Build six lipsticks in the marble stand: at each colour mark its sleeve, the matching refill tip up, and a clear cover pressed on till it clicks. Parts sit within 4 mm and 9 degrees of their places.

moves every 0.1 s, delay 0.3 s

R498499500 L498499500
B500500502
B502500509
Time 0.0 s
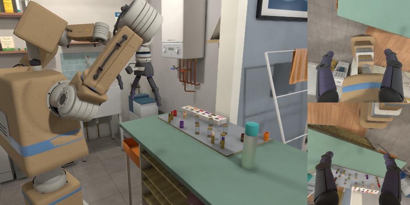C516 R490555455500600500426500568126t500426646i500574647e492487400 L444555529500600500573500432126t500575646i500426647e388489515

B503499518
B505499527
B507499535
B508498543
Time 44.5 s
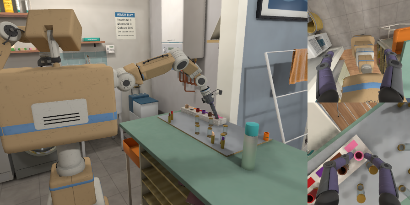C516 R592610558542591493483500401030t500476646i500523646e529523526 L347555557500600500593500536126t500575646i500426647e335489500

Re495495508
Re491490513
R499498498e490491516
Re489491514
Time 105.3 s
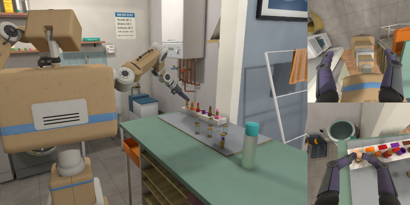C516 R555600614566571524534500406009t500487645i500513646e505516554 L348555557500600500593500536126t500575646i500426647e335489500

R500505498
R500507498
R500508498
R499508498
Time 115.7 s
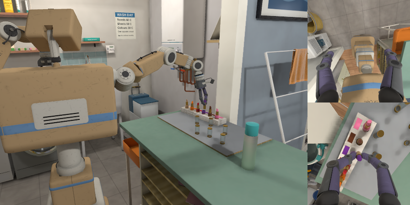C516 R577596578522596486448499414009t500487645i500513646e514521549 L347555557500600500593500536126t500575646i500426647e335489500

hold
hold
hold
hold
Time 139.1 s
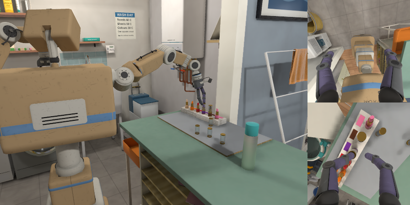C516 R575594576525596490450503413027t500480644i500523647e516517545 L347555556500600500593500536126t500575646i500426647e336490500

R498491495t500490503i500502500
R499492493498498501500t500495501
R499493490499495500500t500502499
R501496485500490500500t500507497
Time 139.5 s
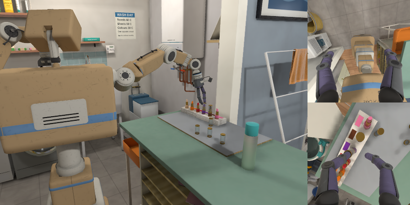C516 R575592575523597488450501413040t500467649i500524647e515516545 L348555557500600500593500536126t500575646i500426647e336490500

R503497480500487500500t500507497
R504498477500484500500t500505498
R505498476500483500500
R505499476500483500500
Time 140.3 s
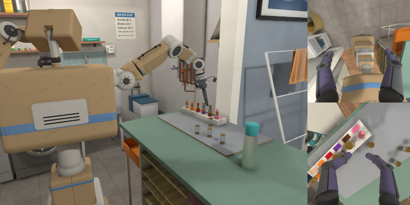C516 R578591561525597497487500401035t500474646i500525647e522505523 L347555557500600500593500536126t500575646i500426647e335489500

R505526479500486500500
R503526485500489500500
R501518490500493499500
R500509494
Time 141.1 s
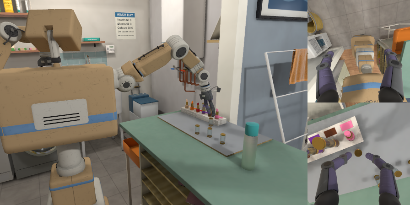C516 R581604549526597505518500402035t500474646i500525647e526507511 L347555557500600500593500536126t500575646i500426647e335490500

R499507499
R500514499
R500515499
R500513498t500505500i500495500
R499509498
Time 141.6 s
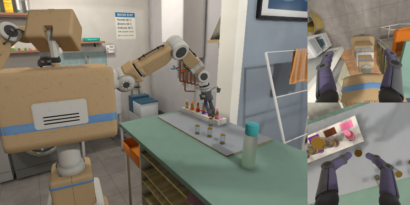C516 R581606549525597505518500402035t500474646i500525647e527509512 L347555557500600500593500536126t500575646i500426647e335490500

R499504498t500505500i500495500
R499501499t500505500i500495500
Rt500505500i500495500
Rt500505500i500495500
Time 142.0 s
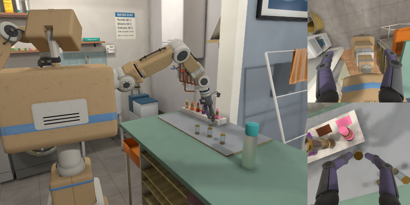C516 R581612549525597504518500402026t500478646i500521647e528512513 L348555557500600500593500536126t500575646i500426647e335489500

Rt500502499i500496498
Rt500505497i500491496
Rt500508496i500486494
hold
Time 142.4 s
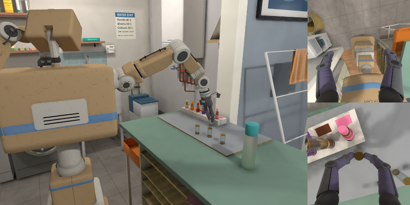C516 R581612549526597505518500402020t500482647i500519647e529512513 L347555557500600500593500536126t500575646i500426647e335489500

Ri500488496
hold
hold
hold
R500498499
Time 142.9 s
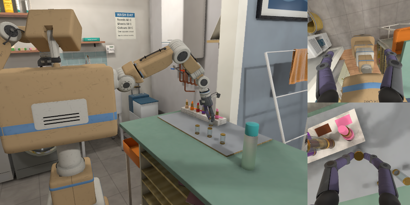C516 R581612549526597505518500402019t500482645i500518646e529512513 L347555557500600500593500536126t500575646i500426647e335490500

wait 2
R499492499
R499484499e499496497
R499474499
R499467500
R497463505500501500500
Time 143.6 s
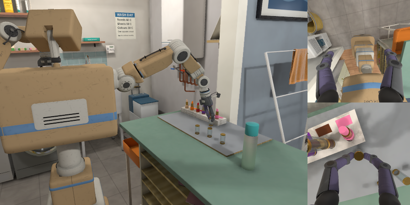C516 R581610549526597504518500402019t500482645i500518646e528511512 L348555557500600500593500536126t500575646i500426647e335489500

R495463514500502500500
R492462525500503500500
R489464535500504501500
R487471541500505501500
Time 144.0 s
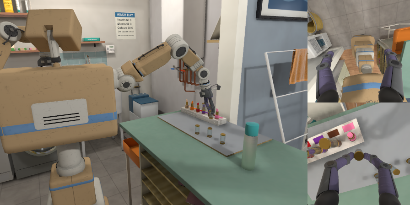C516 R581596551526596505517500401019t500482645i500518646e524504513 L347555557500600500593500536126t500575646i500426647e335489500

R487482542500505500500
R487491543500505500500
R487497541501505500500
R488501538501505500500
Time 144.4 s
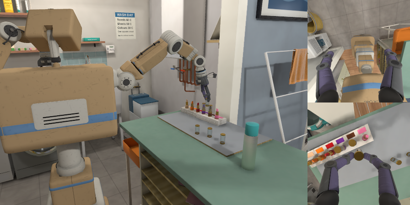C516 R576583568526597502511500401019t500482645i500518646e518502528 L347555557500600500593500536126t500575646i500426647e335489500

R489504533501504500500
R492508523501503500500
R495509514
R497505505500501500500
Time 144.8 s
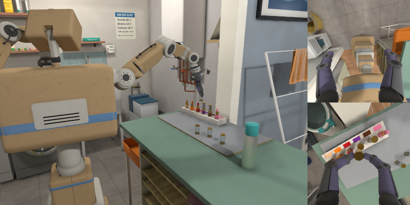C516 R572583586526597500503500400019t500482645i500518646e512509544 L347555557500600500593500536126t500575646i500426647e335489500

hold
hold
hold
hold
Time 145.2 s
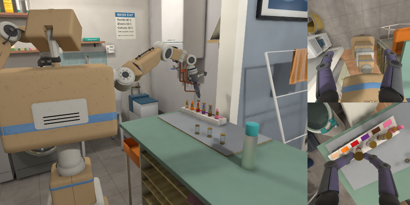C516 R570586592525597499500499400019t500482645i500518646e510513548 L348555557500600500593500536126t500575646i500426647e335489500

hold
R499499497
hold
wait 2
R498501498
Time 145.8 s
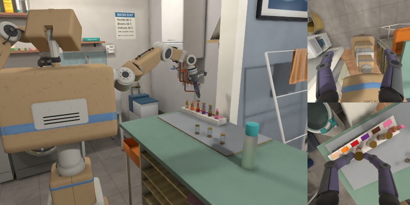C516 R570587592525597500500500400019t500482645i500518646e510513548 L347555557500600500593500536126t500575646i500426647e335489500

R498505498
R498510497
R499513497
R499512498
R499510498
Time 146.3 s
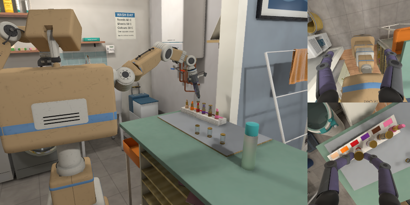C516 R570589592525597500500499400019t500482645i500518646e511514548 L347555557500600500593500536126t500575646i500426647e335489500

R499509498
R499509498t500506498i500491497
R499507498t500502499i500497499
R499503498t500499500i500501500
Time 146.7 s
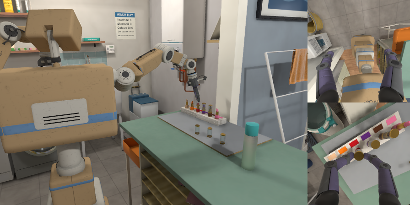C516 R570595592525597500500499400019t500482645i500518646e512516548 L348555557500600500593500536126t500575646i500426647e335489500

R499500498t500497500i500503500
Rt500497500i500503500
hold
Rt500498500i500502500
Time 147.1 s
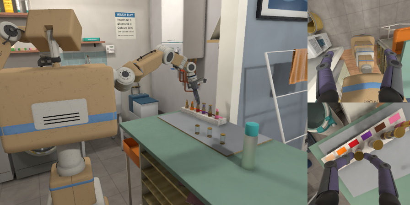C516 R570598592525597500500500400022t500481646i500519646e513517548 L348555557500600500593500536126t500575646i500426647e335489500

R499497498i500502500
R499492498t500498500
R499486497
R498484496
R498485495
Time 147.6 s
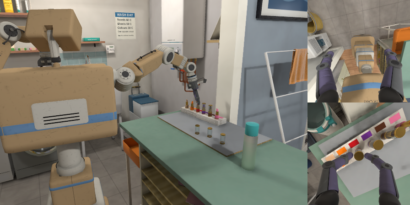C516 R570597592525597500500500400029t500477646i500523646e512517548 L348555557500600500593500536126t500575646i500426647e335489500

R499490490
R500496485
R501499484
R500501488
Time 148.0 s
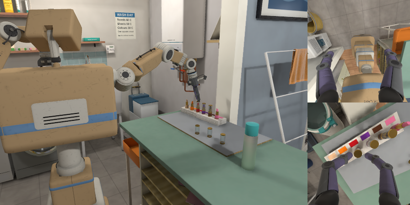C516 R570592590526597500500500400030t500476646i500523646e512513546 L347555557500600500593500536126t500575646i500426647e335489500

R500504493
R499507497
R499509499
R499512499500500500500t500498501
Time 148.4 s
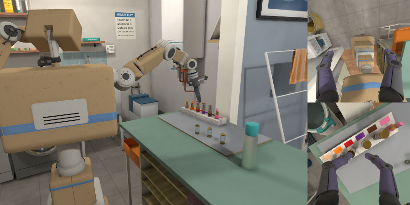C516 R570593586525597500500500400030t500477645i500523646e514511542 L347555557500600500593500536126t500575646i500426647e335489500

R501513498t500497502
R501515497t500495503
Rt500494504
Rt500492505
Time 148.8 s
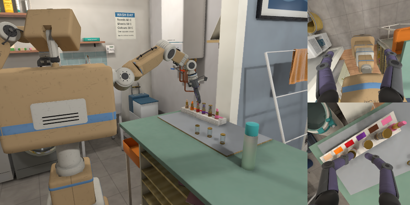C516 R570594587527596502500502400026t500480643i500523646e515512542 L347555557500600500593500536126t500575646i500426647e335489500

Rt500491506
Rt500489506
R500514495t500488506
R500509494t500487505
R500502493
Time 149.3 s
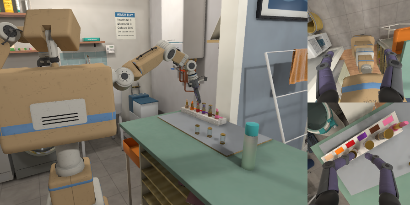C516 R570594587527596503501503400025t500481644i500523646e515512542 L347555556500600500593500536126t500575646i500426647e335490500

R500496494t500489503
R499492495t500492502i500502500
R499492491498502500500
R498493484499504500500t500503498
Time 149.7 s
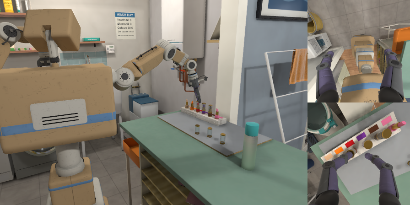C516 R570593586526597502500502400035t500472648i500523646e515511541 L347555557500600500593500536126t500575646i500426647e336490500

R498496473500507500500t500507497
R499498463500510500500t500507497
R500498457499513500500e513494472
R500498454499514500500
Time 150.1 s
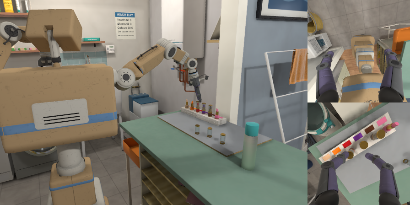C516 R570591582525597500496501400039t500469648i500525646e516508537 L347555557500600500593500536126t500575646i500426647e335489500

R500499452499515500500
R500498452499515500500
R501498452499515500500
R501498452500514500500
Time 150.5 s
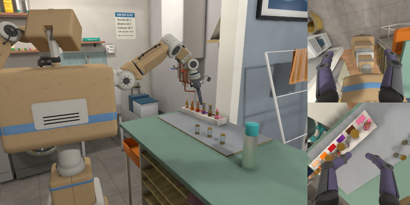C516 R570591564525597495477501403035t500474646i500525646e522504522 L348555557500600500593500536126t500575646i500426647e335489500

R501498453500514500500
R501499452499514500500
R500502453499515500500
R500507454500514500500
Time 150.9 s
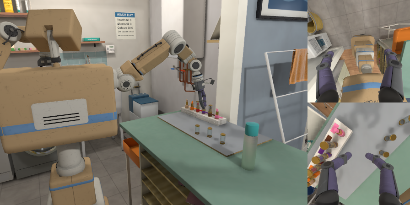C516 R571591543523597490457501410034t500474646i500525646e523501507 L347555557500600500593500536126t500575646i500426647e335489500

R501518455500513500500
R501526461499512500500
R500524472499509500500
R499517483500505500500
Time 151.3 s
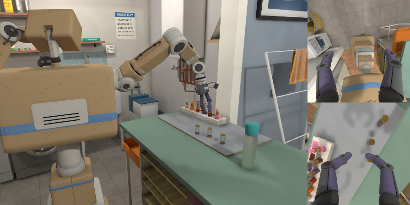C516 R571594523521597485438501421034t500474646i500525646e523501495 L347555557500600500593500536126t500575646i500426647e335489500

R499507491500502500500
hold
hold
hold
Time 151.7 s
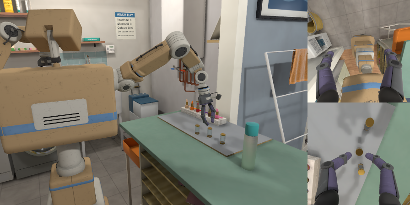C516 R571604512518597482430500429034t500474646i500525646e525505491 L348555557500600500593500536126t500575646i500426647e335490500

R500499499
hold
R500499499
R500499500
R500499500
hold
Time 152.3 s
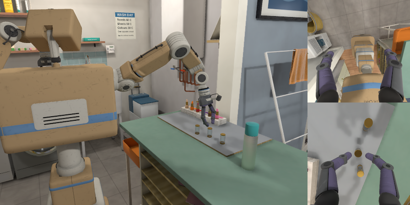C516 R571604512518597482430500429034t500474646i500525646e526505492 L348555557500600500593500536126t500575646i500426647e335490500

hold
R499507498
R499515499
R500516499
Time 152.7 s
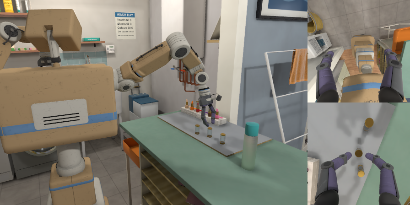C516 R571604512518597482430500429034t500474646i500525646e526505492 L347555557500600500593500536126t500575646i500426647e335490500

R500513499t500505500i500496500
R499508498
R499504498t500505500i500496500
R499501499t500505500i500496500
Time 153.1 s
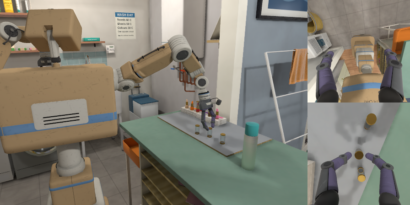C516 R571611512518597482430500429033t500475646i500524646e528509493 L348555557500600500593500536126t500575646i500426647e335490500

R499500499t500505500i500496500
Rt500505500i500496500
Rt500501499i500497499
Rt500504498i500492497
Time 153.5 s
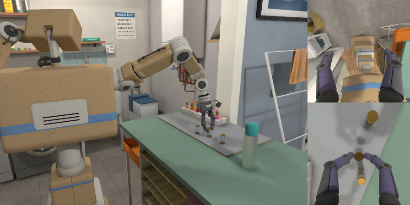C516 R571612512518597482430500429022t500481646i500520647e528510493 L347555557500600500593500536126t500575646i500426647e335490500

Rt500507497i500487495
Rt500508497
Rt500509497
hold
hold
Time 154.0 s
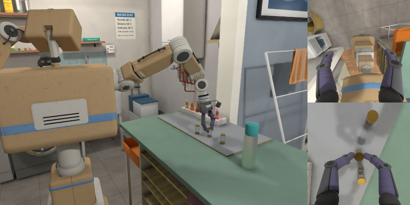C516 R571612512518597482430500429019t500482646i500518646e528510493 L348555557500600500593500536126t500575646i500426647e335490500

R499498499t500508497
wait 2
R501495502
R503491507
R506485514
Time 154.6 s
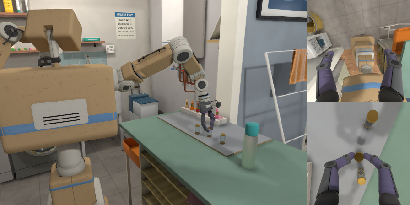C516 R571612512518597482430500429019t500482646i500518646e528510493 L347555557500600500593500536126t500575646i500426647e335490500

R509479522
R513473528
R515468532
R516465535
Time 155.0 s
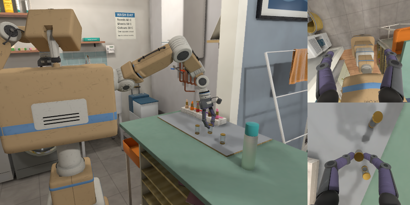C516 R574606519518597482430500429019t500482646i500518646e528508498 L347555557500600500593500536126t500575646i500426647e335490500

R515466535
R515469535
R515475535
R516482535
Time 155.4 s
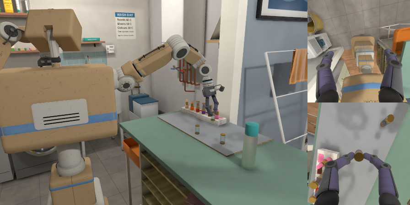C516 R581593534518597482430500429019t500482646i500518646e526507514 L348555557500600500593500536126t500575646i500426647e335489500

R516489534501500499500
R514496530
R512500524
R508502515
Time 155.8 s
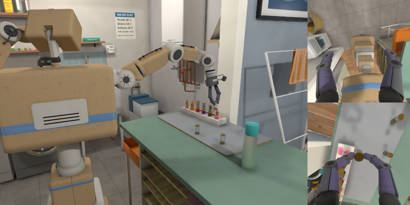C516 R588585550518597482430500429019t500482646i500518646e522517536 L347555557500600500593500536126t500575646i500426647e335489500

R504502508
R501501503501500500500
hold
hold
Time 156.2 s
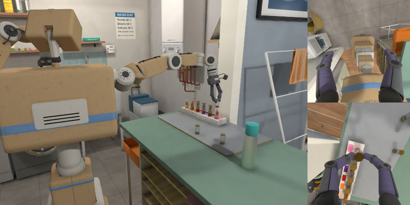C516 R592586558518597481430500429019t500482646i500518646e522527542 L348555557500600500593500536126t500575646i500426647e335489500

hold
hold
hold
R498498497
R497498497
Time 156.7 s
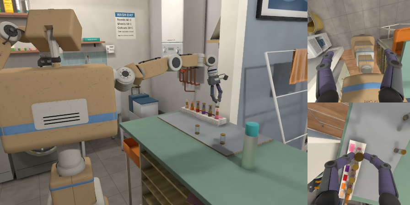C516 R593586558518597482430500429019t500482646i500518646e522528541 L347555557500600500593500536126t500575646i500426647e335489500

R497498497
hold
hold
R499502497
R500506497
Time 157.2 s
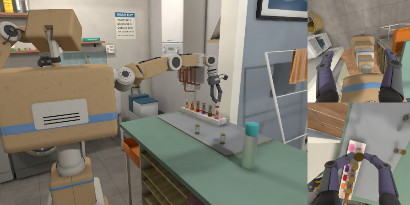C516 R592586558518597482430500429019t500482646i500518646e522527541 L347555557500600500593500536126t500575646i500426647e335489500

R499510497
R498513497
R498513498
R498511498
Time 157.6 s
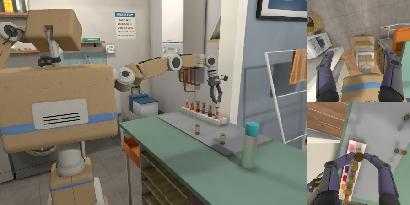C516 R593589558518597482430500429019t500482646i500518646e522529541 L347555557500600500593500536126t500575646i500426647e335489500

R498509498
R498508498t500506498i500492498
R499506498t500502499i500497499
R499504497t500499500i500501500
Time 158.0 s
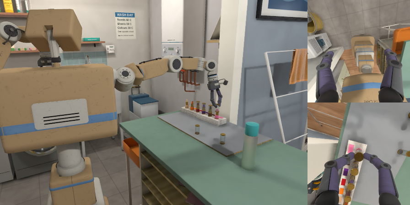C516 R593595558518597482430500429019t500482646i500518646e523530541 L348555557500600500593500536126t500575646i500426647e335489500

R498501497t500497500i500503500
Rt500497500i500503500
hold
Rt500497500
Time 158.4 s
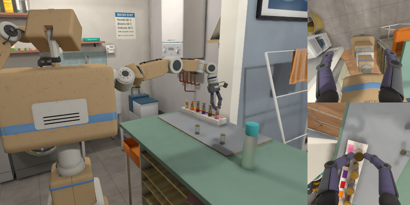C516 R593598558518597482430500429022t500481646i500520646e523531541 L348555557500600500593500536126t500575646i500426647e335489500

R498497497i500501500
R498491497
R498485498
R497484497i500501500
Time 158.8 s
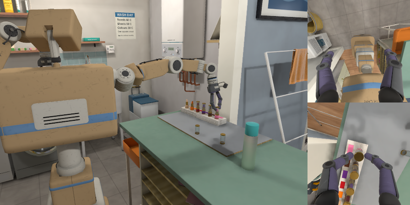C516 R593598558518597482430500429028t500477646i500522646e523531541 L348555557500600500593500536126t500575646i500426647e335489500

R496486495
R492491492
R489496488
R489499488
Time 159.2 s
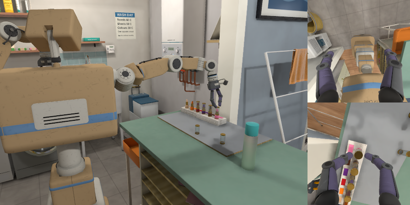C516 R592592557518597482430500429030t500477646i500523646e522528541 L347555557500600500593500536126t500575646i500426647e335489500

R490500490
R494503493
R498507496
R499509498
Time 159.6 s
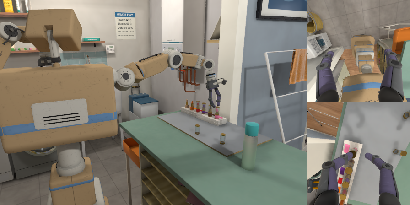C516 R589592554518597482430500429030t500477646i500523646e522521538 L347555557500600500593500536126t500575646i500426647e335489500

R499511498t500498501
R500513498
R500515498t500495503
Rt500493504
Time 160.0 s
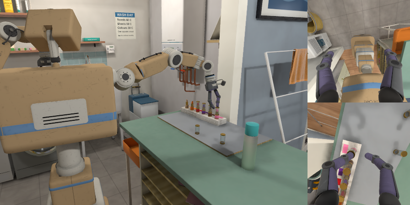C516 R589594554520597483430502429027t500480644i500523646e523521538 L347555557500600500593500536126t500575646i500426647e335489500

Rt500491505
Rt500490505
Rt500488506
R498513495t500488506
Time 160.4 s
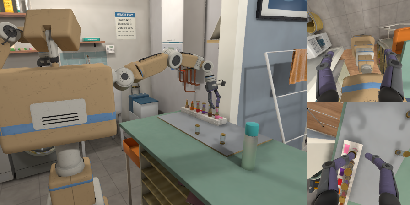C516 R589594554521596484430503429025t500482643i500523646e523522538 L347555557500600500593500536126t500575646i500426647e336490500

R497508495t500487506
R496502495t500487505
R496496495
R497492495t500490502i500502501
